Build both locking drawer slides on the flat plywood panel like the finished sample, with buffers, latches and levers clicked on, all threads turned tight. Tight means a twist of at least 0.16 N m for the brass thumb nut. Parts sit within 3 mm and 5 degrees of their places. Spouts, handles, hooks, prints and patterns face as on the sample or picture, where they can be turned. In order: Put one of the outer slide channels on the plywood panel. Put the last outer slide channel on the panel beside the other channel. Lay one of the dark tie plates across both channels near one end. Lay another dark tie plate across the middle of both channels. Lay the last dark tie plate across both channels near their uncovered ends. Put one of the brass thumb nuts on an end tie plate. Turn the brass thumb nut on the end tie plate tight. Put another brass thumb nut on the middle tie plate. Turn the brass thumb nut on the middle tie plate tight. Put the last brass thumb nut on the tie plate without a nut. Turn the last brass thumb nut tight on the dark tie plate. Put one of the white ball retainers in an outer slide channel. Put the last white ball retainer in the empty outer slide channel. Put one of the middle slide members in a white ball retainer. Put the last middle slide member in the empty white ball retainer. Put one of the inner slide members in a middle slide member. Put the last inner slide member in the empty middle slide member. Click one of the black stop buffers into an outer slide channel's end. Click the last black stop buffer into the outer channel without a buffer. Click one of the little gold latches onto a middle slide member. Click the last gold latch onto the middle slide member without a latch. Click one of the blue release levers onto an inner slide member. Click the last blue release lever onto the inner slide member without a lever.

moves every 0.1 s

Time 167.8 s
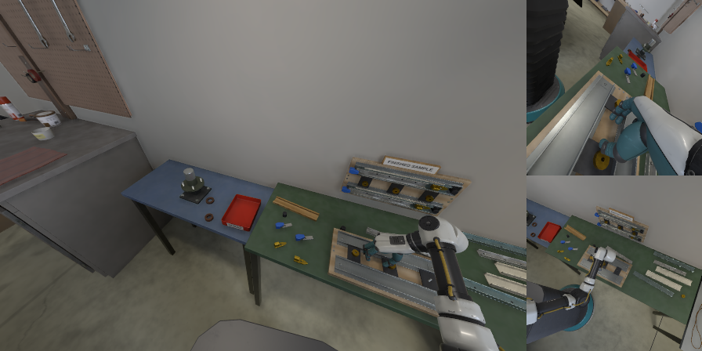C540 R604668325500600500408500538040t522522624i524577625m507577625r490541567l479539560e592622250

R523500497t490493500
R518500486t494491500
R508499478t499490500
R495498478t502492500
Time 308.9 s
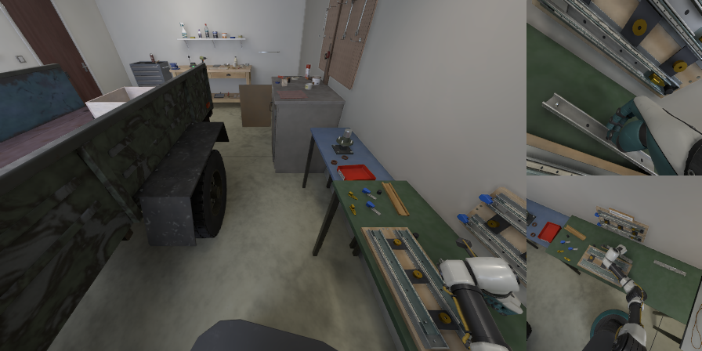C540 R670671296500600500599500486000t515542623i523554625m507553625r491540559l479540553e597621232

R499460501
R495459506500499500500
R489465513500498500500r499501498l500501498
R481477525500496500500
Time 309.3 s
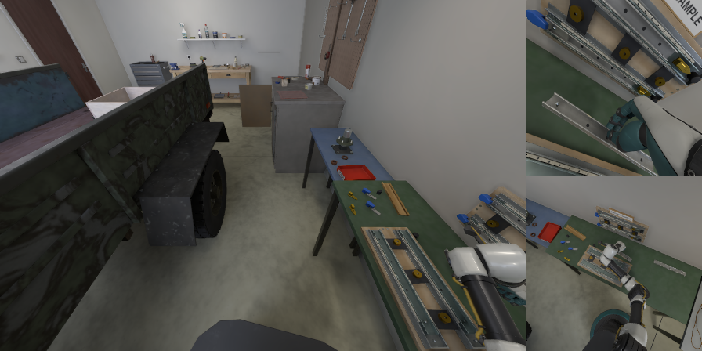C540 R667658299500600500599500488000t515542623i523554625m507554625r490541557l478541552e601618232

R474488535500495500500
R469495543500494501500m498480487r500502499
R469497545500494500500
R472498540500495500500
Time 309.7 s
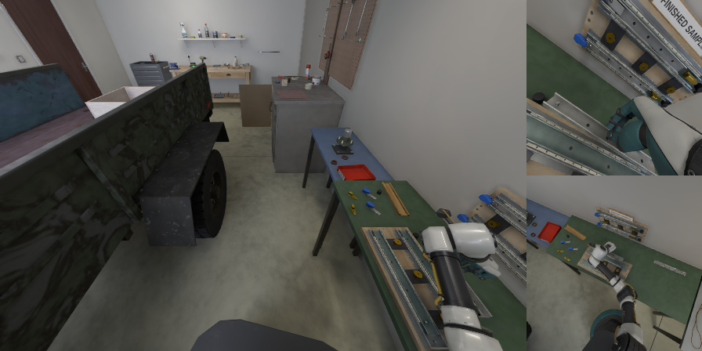C540 R657656315500600500600500496000t515542623i523554625m506553625r490543556l478542551e592622245

R475498533500496500500
R482498523500497500500
R489498514
R495497506500499500500
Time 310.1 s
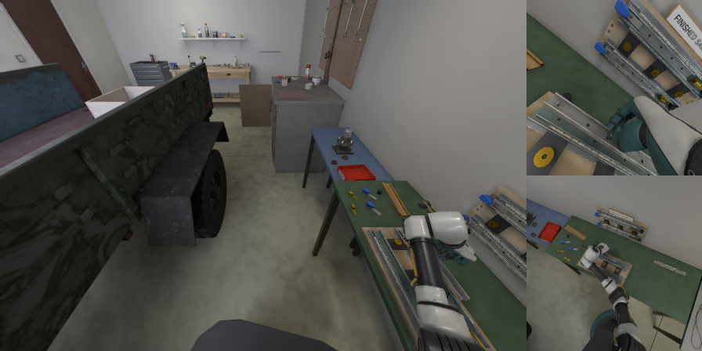C540 R651657324500600499600500499000t515542623i523554625m506553625r490543556l478542551e586623254

Rt505537477
R498497499
R498498499
hold
hold
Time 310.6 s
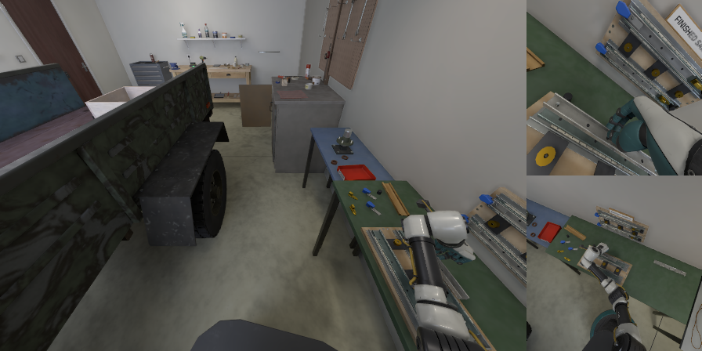C540 R650657324500600499600500500000t514542623i523554625m506553625r490543556l478542551e585623255

hold
R499497498
hold
hold
hold
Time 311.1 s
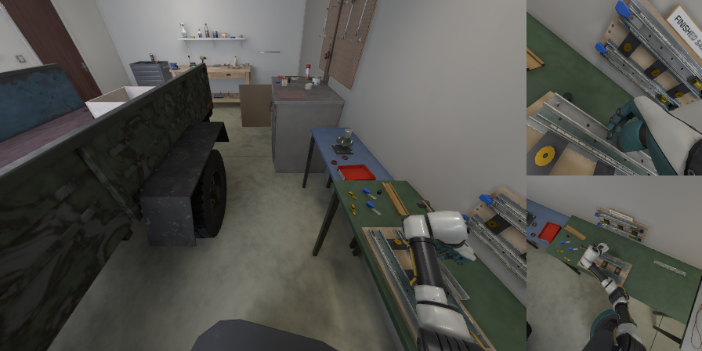C540 R650657324500600499600500500000t514542623i523554625m506553625r490543556l478542551e585623255

R498497499501500502500
R497497500502499505500
R497497499502499509500
R497499499502499512500
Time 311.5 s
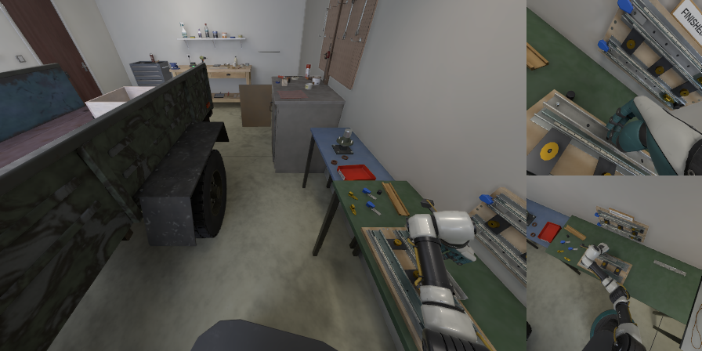C540 R650657324492600501600508501000t514542623i523554625m506553625r490543556l478542551e587623254

R498505499502499511500
R498512499502499508500
R498514499
R498513499501500502500
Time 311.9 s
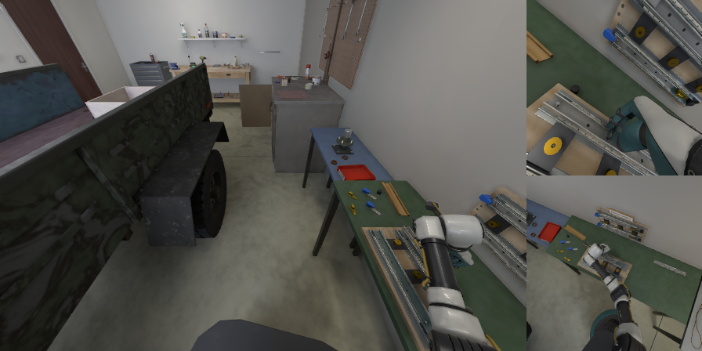C540 R649661324482598503598518502000t514542623i523554625m506553625r490543556l478542551e589621253

R498511500
R500509499
R502505499
R505501499500500499500
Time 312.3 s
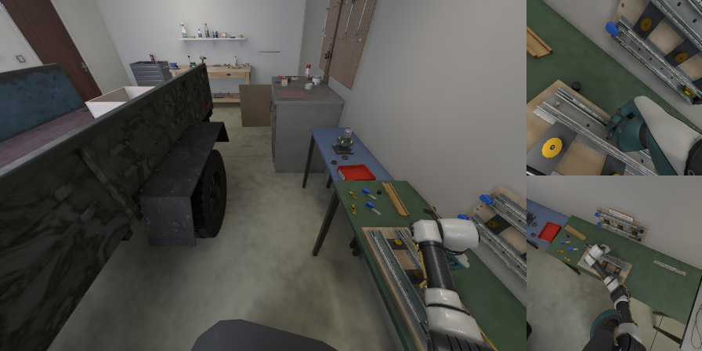C540 R649666324481598504598519502000t514542623i523554625m506553625r490543556l478542551e589622254

R506498499
R505498499500500497500
R502498499500500493500
R498499499500500490500
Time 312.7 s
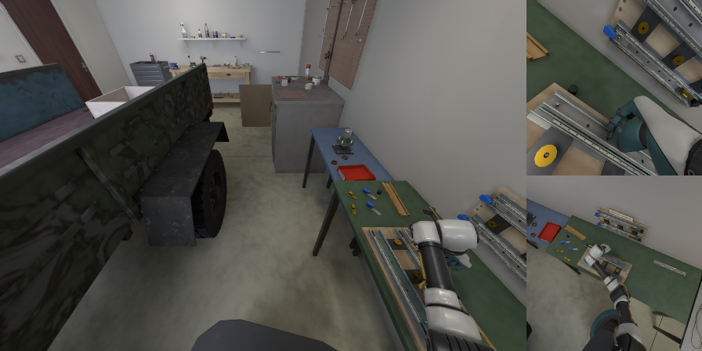C540 R652666324485599503599514502000t514542623i523553625m505553624r490543556l478542551e589622254

R495498499500500489500
R495498499500500489500
R495499499500500493500
hold
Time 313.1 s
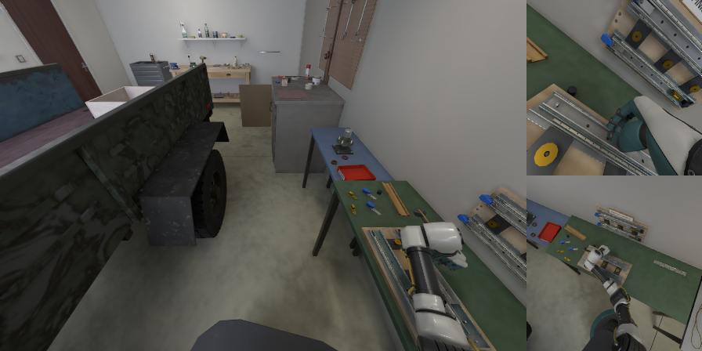C540 R651666324499600503600501502000t514542623i523553625m505553624r490543556l478542551e585625252

R497499500
hold
hold
Rt502520491i498490496m500489494
Rt500499500i500499500m500499500
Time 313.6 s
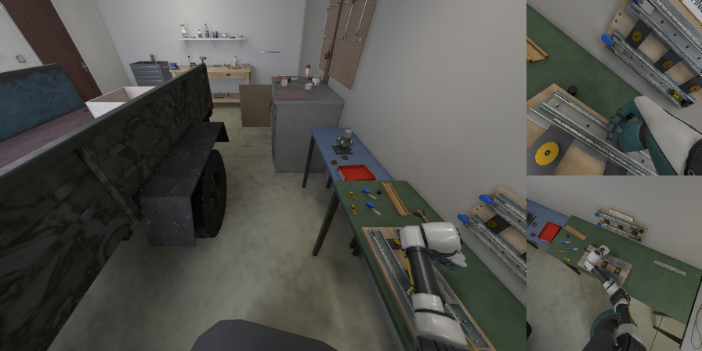C540 R650666324499600503600501502000t514541624i523553625m506553624r490543556l478542551e584626252

Rt500498500i500502500m500502500
Rt500497500i500504500m499505500
Rt500495500i500506500m500507501r500499502l500499501
R499499499i501506500m500508501r500496503l500498505
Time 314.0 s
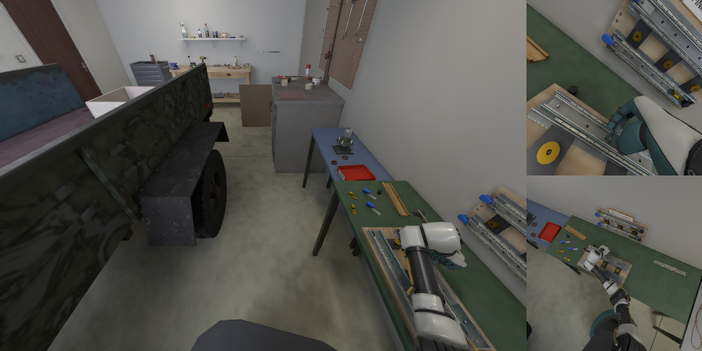C540 R650666324499600503600501502006t514536624i523558625m506556624r490542557l478541551e584626252

Rt501496500i501504500m500508502r500499505l500499504
Rt501498500m500507502r500499504l501498504
R499495499m500500501r500502505l501499505
R499490499r500499505
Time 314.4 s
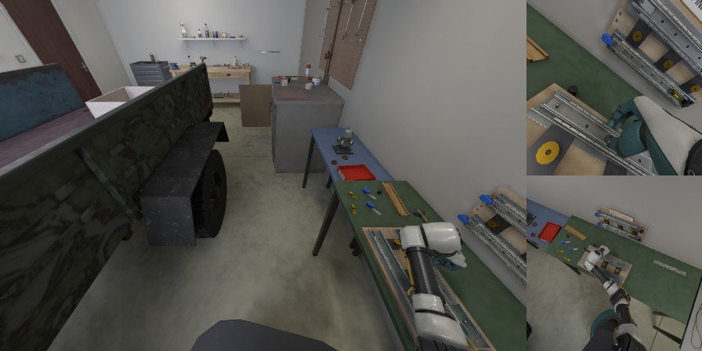C540 R650666324499600503600501502013t515534624i524561625m506563626r490541562l479539557e584626252

R499482500r500499504
R499476500r500499503
R499475500
R499481499
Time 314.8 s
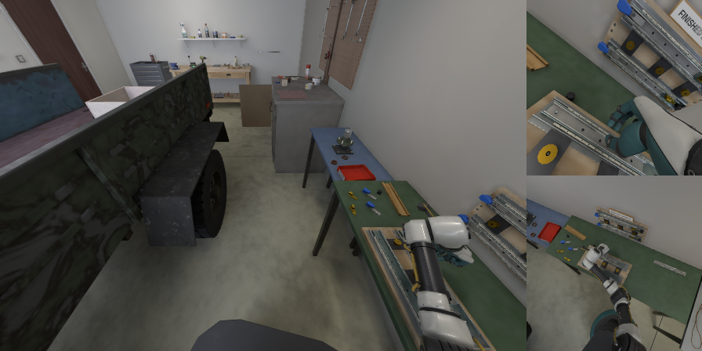C540 R650659324499600504600501502013t515533624i524561625m506561626r490540566l479539559e586624252

R499487499
hold
hold
hold
R499498498500494500500t500493500i500506500m501506499
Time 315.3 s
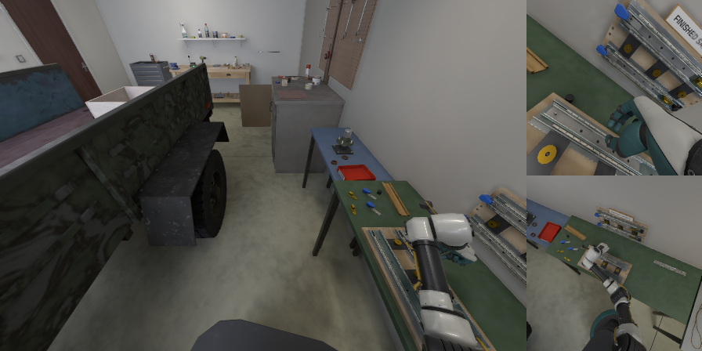C540 R650656324499600503600501502013t515533624i524561625m506561626r490540566l479539559e587624252

R498498498499486499500t500488500i500511500m501511499
R499498497499474499500
R498498496499466499500
R499497495499463499500
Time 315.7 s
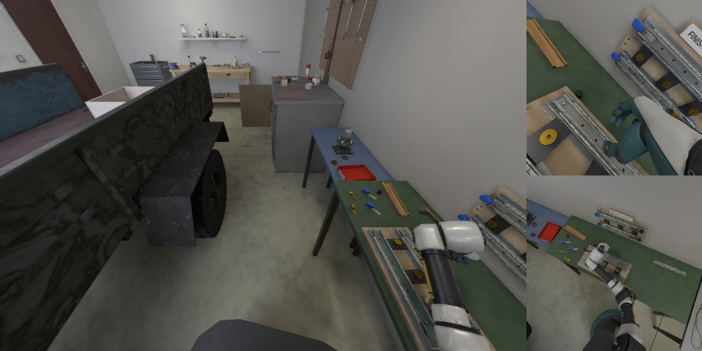C540 R650656323499600502595500531034t515522624i524571625m507572625r490540566l479539559e591624243

R498497496499467499500i500501500
R498497498499476499500
R498498499500484499500
R498498500500492500500
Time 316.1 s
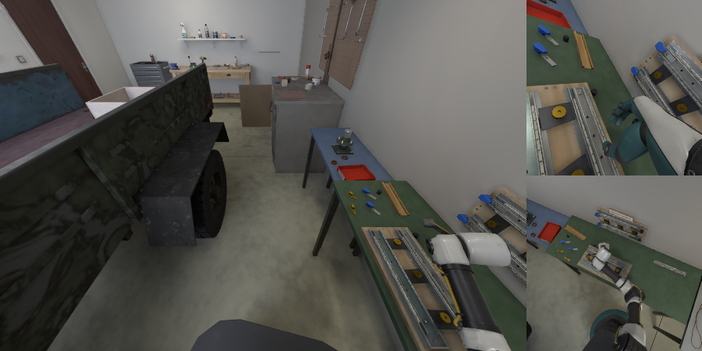C540 R650656322500600500578500562036t515521624i524572625m507572625r490540566l479539559e597622235

hold
R499498500
hold
hold
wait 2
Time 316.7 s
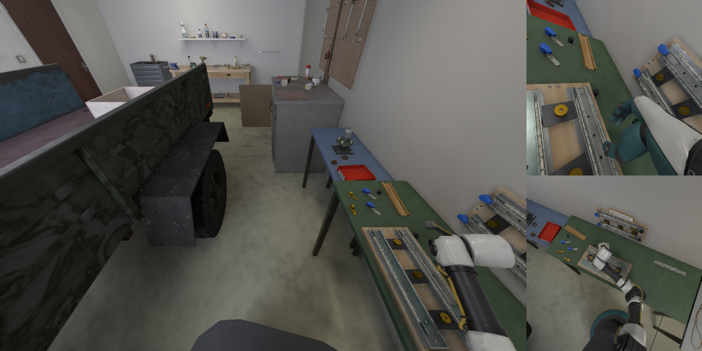C540 R650656322500600500577500564036t515521624i524572625m507572625r490540566l479539559e597621234

B500499493
B499496482
B498494469
B496492457
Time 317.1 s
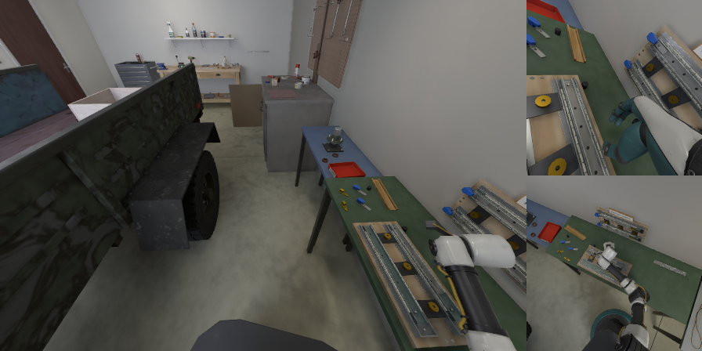C540 R650656322500600500577500564036t515521624i524572625m507572625r490540566l479539559e597621235

B495490446
B495488438
B495487431
B494486425
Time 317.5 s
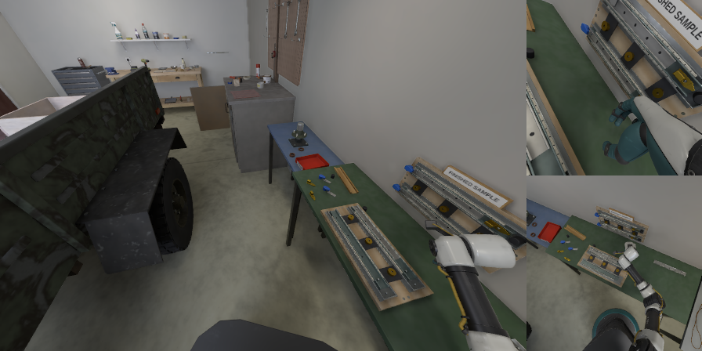C540 R650656322500600500577500564036t515521624i524572625m507572625r490540566l479539559e597621237

B493486423
B493486422
B494487425
B494487429
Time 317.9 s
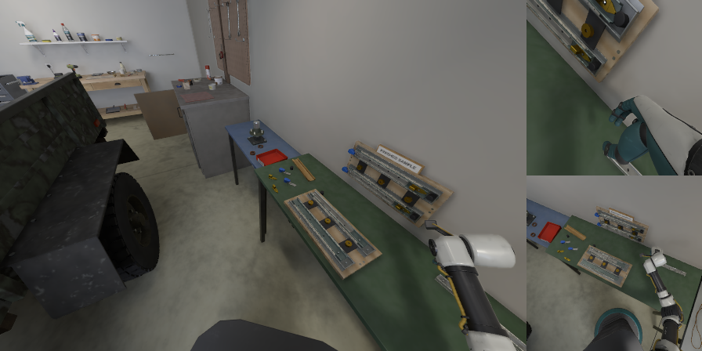C540 R650656322500600500577500564036t515521624i524572625m507572625r490540566l479539559e597621234

B495488435
B496489444
B496492454
B497494466
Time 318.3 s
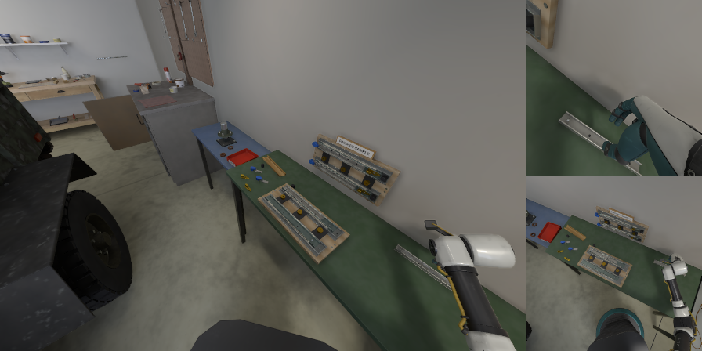C540 R650656322500600500577500564036t515521624i524572625m507572625r490540566l479539559e597621235

B498496478
hold
hold
hold
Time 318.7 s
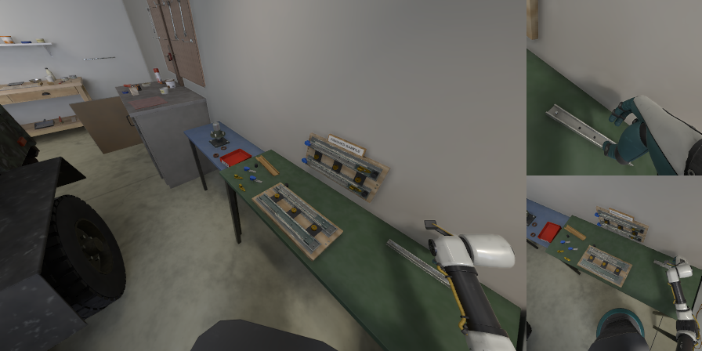C540 R650656322500600500577500564036t515521624i524572625m507572625r490540566l479539559e597621234

R500506500 B500500499
R502515499500501500500
R502527498
R500533499
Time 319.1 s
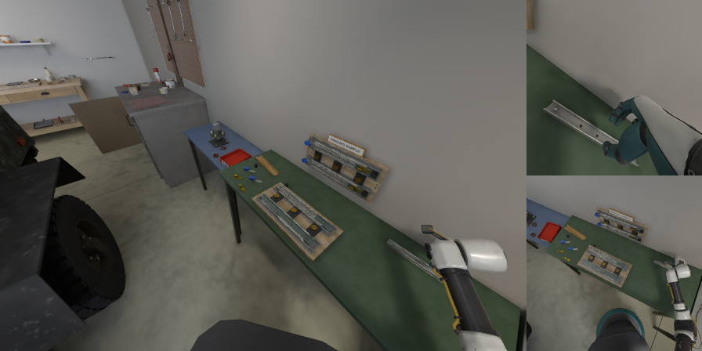C540 R651662322500600500577500564036t515521624i524572625m507572625r490540566l479539559e596623234

R499532500
R498527500
R499517500
R498510499
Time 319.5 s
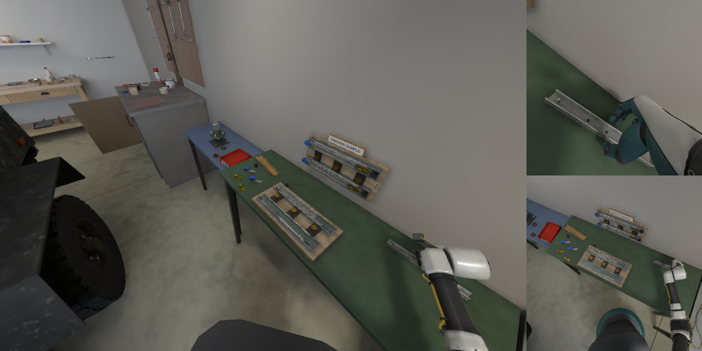C540 R651673322500600500577500564036t515521624i524572625m507572625r490540566l479539559e592626236

R499503499
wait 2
R499498500
hold
Rt500504500i500495500m500496500
hold
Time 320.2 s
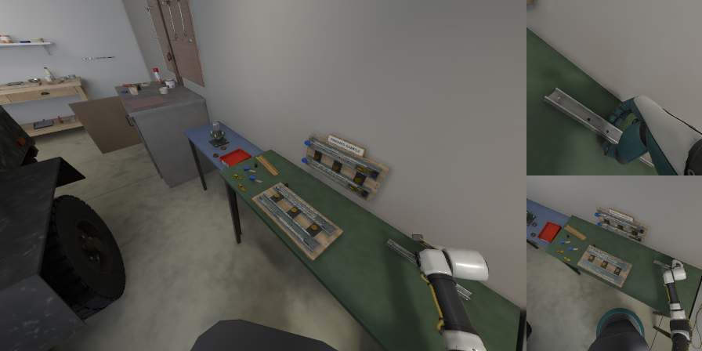C540 R651674322500600500577500564035t515522624i524572625m507572625r490540566l479539559e591626236

Rt500504500i500495500m500496500
Rt500503500i500495500m500496500
Rt500503500i500495500m500496500
Ri500495500m500496500
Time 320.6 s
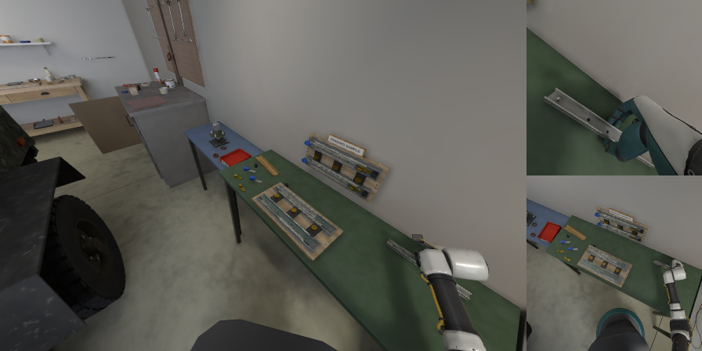C540 R651674322500600500577500564025t515526624i524565626m507566625r490540566l479539559e591626236

Rt500499500i500501500m500496500
Ri500499500m499500500
Rt501516496i499491498m499494498r500500498l500500499
Rt503533488i498483494m499487494r500500497l500500498
Rt505543480i497478491m499481491l501500497
